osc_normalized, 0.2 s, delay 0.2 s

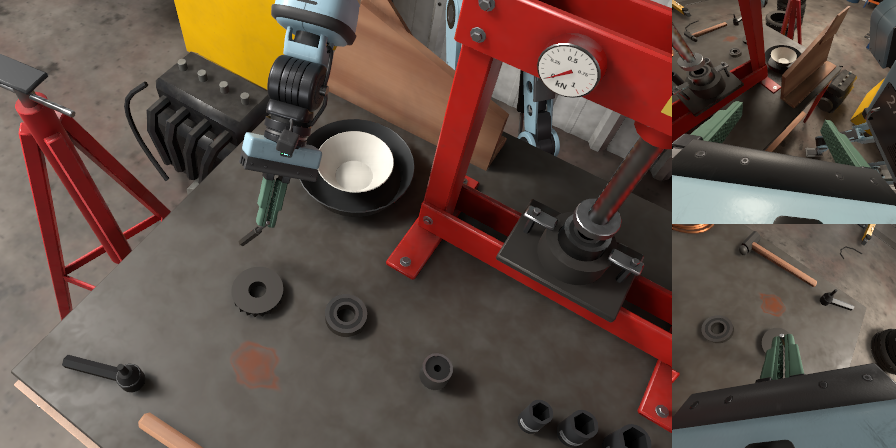R 569 -701 184, 61 -36 -71, -9 -92 38, 5. L 436 21 325, -9 -82 -56, -98 19 -11, 110. Camera 1072 -698 947, -52 11 -84, 18 98 1

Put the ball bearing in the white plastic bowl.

[-0.062, 0.029, -0.057, -0.065, 0.175, 0.133, 0.99, 0.000, 0.000, 0.000, 0.000, 0.000, 0.000, -1.00]
